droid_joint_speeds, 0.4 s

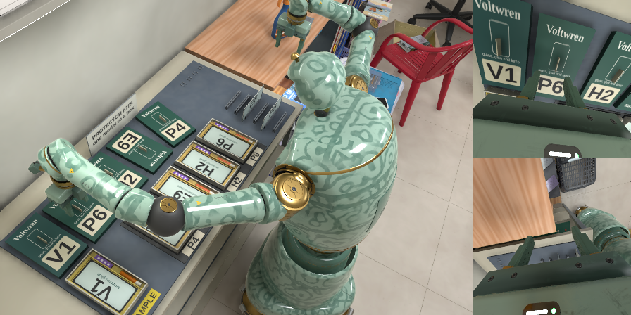R joints 151 81 -104 118 -128 145 -109, 421 -397 973, 0 0 -100, -100 -2 0, 75. L joints 126 54 -104 56 137 -117 42, 622 503 895, 0 0 -100, 3 -100 0, 46. Torso joints 145. Base. Camera 37 846 1898, 24 -58 -78, -86 -50 11

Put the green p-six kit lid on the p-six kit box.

[0.00, 0.00, 0.00, 0.00, 0.00, 0.00, 0.00, 0.32, -0.12, -0.08, 0.03, -0.09, -0.07, 0.12, -0.08, 0.85, 0.000, 0.000, 0.000, 0.000]
